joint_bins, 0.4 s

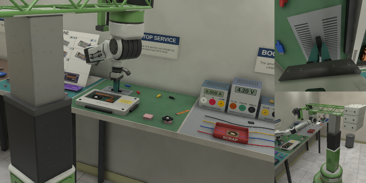R joints -74 70 87 48 -74 -79 -82, 765 435 15, 0 0 -100, -96 -29 0, 13. Torso joints 519. Base. Camera -597 -801 696, 74 58 -35, 63 -77 6

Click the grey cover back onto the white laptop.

102 140 134 176 122 113 107 0 128 128 128 128
